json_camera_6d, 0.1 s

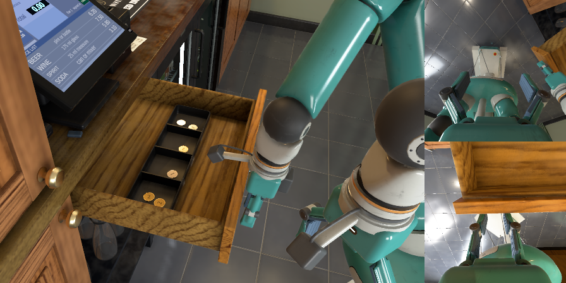R 73 135 734, -18 72 67, 22 -63 74, 33. L 148 158 457, -9 74 66, -52 -60 61, 96. Camera 650, 9 -75 -66
{"right": {"position": [0.073, 0.135, 0.734], "rotation": [-0.959, -0.279, 0.048, 0.220, -0.630, 0.744], "gripper": 0.033}, "left": {"position": [0.148, 0.158, 0.457], "rotation": [-0.852, 0.285, -0.439, -0.515, -0.604, 0.608], "gripper": 0.096}}

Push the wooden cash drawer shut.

{"right": {"position": [0.056, 0.132, 0.737], "rotation": [-0.956, -0.293, 0.035, 0.220, -0.628, 0.747], "gripper": 0.033}, "left": {"position": [0.148, 0.159, 0.457], "rotation": [-0.852, 0.285, -0.439, -0.515, -0.604, 0.608], "gripper": 0.096}}
